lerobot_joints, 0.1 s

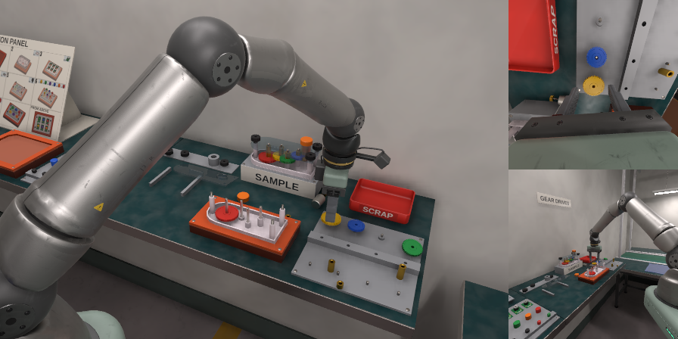R joints 65 46 6 80 -5 54 57, 336 -539 45, 0 0 -100, -91 42 0, 56. Torso joints 516. Base. Camera -342 -247 601, 83 -14 -54, -16 -99 0
{"j1.pos": 64.9, "j2.pos": 46.1, "j3.pos": 5.8, "j4.pos": 79.7, "j5.pos": -5.0, "j6.pos": 54.3, "j7.pos": 56.7, "grip.pos": 51, "t1.pos": 516.2, "forward.pos": 0.0, "left.pos": 0.0, "turn_left.pos": 0.0}

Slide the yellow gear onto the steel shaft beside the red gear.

{"j1.pos": 64.9, "j2.pos": 46.7, "j3.pos": 5.6, "j4.pos": 80.1, "j5.pos": -5.0, "j6.pos": 53.2, "j7.pos": 56.7, "grip.pos": 51, "t1.pos": 516.2, "forward.pos": 0.1, "left.pos": 0.1, "turn_left.pos": 0.0}
